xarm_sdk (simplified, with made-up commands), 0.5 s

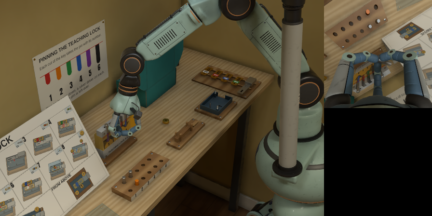R 390 416 145, 3 26 -97, 84 51 16, 7, tips 0 -8 131, 12 5 131, -12 6 131. Base. Camera -421 1337 1101, 47 -67 -57, -82 -58 0
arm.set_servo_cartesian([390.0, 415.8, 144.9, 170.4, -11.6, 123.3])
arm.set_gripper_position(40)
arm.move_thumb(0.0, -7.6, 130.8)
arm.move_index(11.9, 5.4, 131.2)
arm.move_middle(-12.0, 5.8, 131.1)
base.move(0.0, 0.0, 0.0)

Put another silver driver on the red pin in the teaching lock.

arm.set_servo_cartesian([398.1, 400.9, 166.0, 172.2, -27.6, 99.5])
arm.set_gripper_position(0)
arm.move_thumb(0.0, -7.7, 130.2)
arm.move_index(9.1, 4.8, 129.5)
arm.move_middle(-8.8, 5.1, 129.4)
base.move(0.0, -0.2, 0.0)
